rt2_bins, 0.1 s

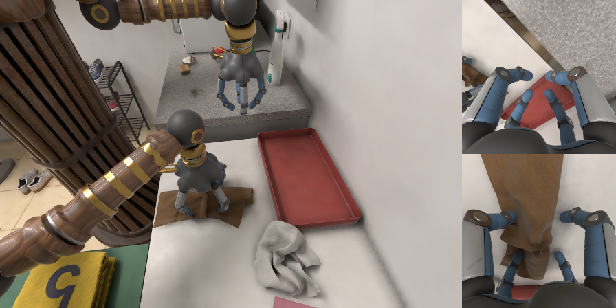R 608 -142 840, -1 2 -100, 35 94 2, 120, tips 0 -70 179, 69 0 179, 0 69 179, -68 -1 179. L 643 136 999, 0 0 -100, -42 91 0, 43, tips 0 32 179, 31 0 178, 0 -31 179, -32 0 179. Base. Camera 834 -444 1419, -26 62 -74, 94 33 -5

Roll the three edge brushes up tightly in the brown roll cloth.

0 128 129 128 128 128 128 92 128 128 128 128 128 128 128 128 128 127 128 128 128 128 128 128 128 128 198 128 128 128 128 128 128 128 128 128 128 128 128 128 128 128
